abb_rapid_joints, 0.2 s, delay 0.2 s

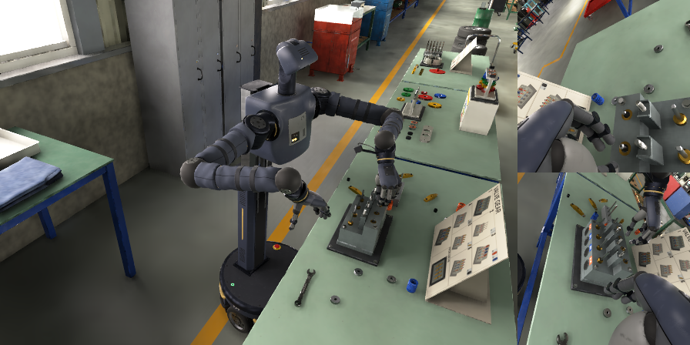R joints 64 84 -52 103 122 -82 -58, 420 -371 1089, 0 1 -100, 21 98 1, 96, tips 15 -12 123, 21 106 124, 4 106 125, -13 107 122, -28 104 102. L joints 83 26 -81 103 65 -65 34, 528 -32 1034, 0 0 -100, -70 71 0, 18, tips 15 -30 124, 24 -64 126, 7 -63 125, -10 -40 66, -22 -39 59. Torso joints 728. Base. Camera 883 -1178 1823, -54 66 -53, 76 65 3
T_ROB_R: MoveAbsJ [63.9,84.5,-52.2,103.5,122.2,-82.3,-58.3], vmax, fine, tool0;
T_ROB_R: g_MoveTo 96.0;
T_ROB_R: Set_thumb [15.0,-12.1,123.1];
T_ROB_R: Set_index [21.1,105.7,124.2];
T_ROB_R: Set_middle [4.0,106.3,125.3];
T_ROB_R: Set_ring [-12.5,106.7,121.6];
T_ROB_R: Set_little [-28.1,104.4,102.2];
T_ROB_L: MoveAbsJ [82.7,25.7,-81.2,103.1,64.8,-65.1,34.3], vmax, fine, tool0;
T_ROB_L: g_MoveTo 18.5;
T_ROB_L: Set_thumb [14.7,-30.1,124.4];
T_ROB_L: Set_index [24.0,-63.7,125.8];
T_ROB_L: Set_middle [6.6,-63.5,125.2];
T_ROB_L: Set_ring [-9.7,-40.2,65.9];
T_ROB_L: Set_little [-21.7,-39.3,59.1];
Set_torso [728.3];
Set_base [0.0,0.0,0.0];

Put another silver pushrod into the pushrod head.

T_ROB_R: MoveAbsJ [63.7,84.6,-52.3,103.5,122.3,-82.1,-58.6], vmax, fine, tool0;
T_ROB_R: Set_thumb [14.9,-12.0,123.1];
T_ROB_L: MoveAbsJ [80.9,42.0,-79.2,114.7,63.7,-67.1,38.4], vmax, fine, tool0;
T_ROB_L: Set_thumb [14.7,-29.9,124.4];
T_ROB_L: Set_index [23.9,-63.6,125.8];
T_ROB_L: Set_middle [6.6,-63.7,125.2];
T_ROB_L: Set_ring [-9.7,-40.2,66.0];
T_ROB_L: Set_little [-21.3,-39.4,58.4];
Set_torso [729.7];
